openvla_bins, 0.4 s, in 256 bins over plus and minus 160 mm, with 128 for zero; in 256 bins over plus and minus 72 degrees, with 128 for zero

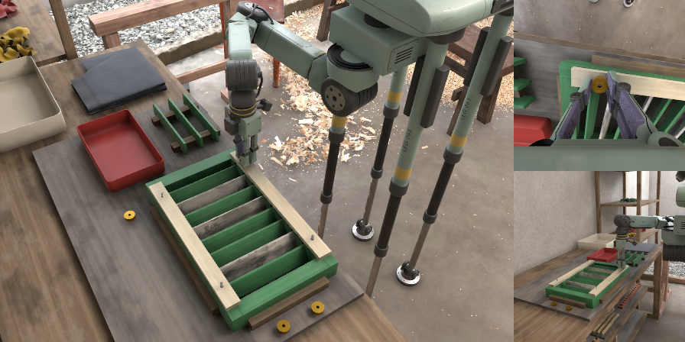R -33 -42 1289, 0 71 71, 64 54 -55, 25. Base. Camera 981, 0 -71 -71

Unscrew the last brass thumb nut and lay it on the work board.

128 128 128 128 103 103 1 128 128 128
